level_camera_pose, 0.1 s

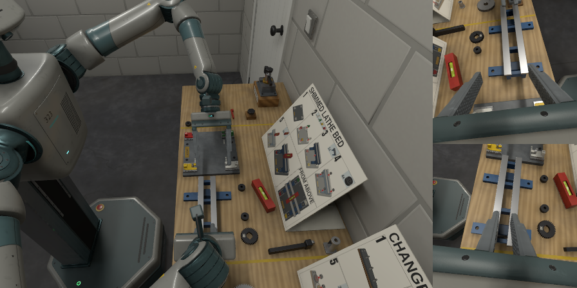R -30 663 321, -2 76 65, 100 0 3, 23. L -12 654 550, 5 72 -69, -100 0 -8, 92. Base. Camera 769, 0 72 70, 100 0 0
R493666330498576565600500503023 L497663388505572431400500492092 B500500500

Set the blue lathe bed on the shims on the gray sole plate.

R493666329498577564600500503023 L493665375504571430400501495092
